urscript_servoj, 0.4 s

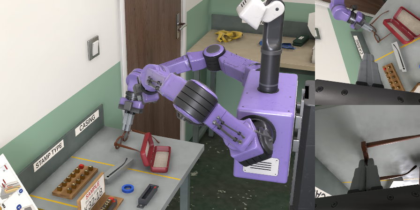R joints 97 45 65 70 104 69 89, 631 -260 63, 13 39 -91, -99 12 -10, 5. L joints 150 39 52 120 117 31 -89, 476 0 334, 42 -64 -64, -35 53 -77, 0. Torso joints 732. Base. Camera -28 1593 1074, 25 -87 -42, -96 -27 -1
servoj([1.6954, 0.7883, 1.1374, 1.2170, 1.8166, 1.2086, 1.5617]) # right
rq_move(241) # right
servoj([2.6142, 0.6780, 0.9116, 2.0935, 2.0386, 0.5381, -1.5565]) # left
rq_move(255) # left
set_torso([0.732])
set_base([0.000, 0.000, 0.0000])

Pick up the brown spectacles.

servoj([1.6601, 0.6248, 1.1647, 0.9452, 1.8674, 1.3187, 1.4746]) # right
rq_move(239) # right
servoj([2.6152, 0.6784, 0.9113, 2.0945, 2.0384, 0.5379, -1.5559]) # left
rq_move(254) # left
set_base([0.000, 0.000, 0.0001])
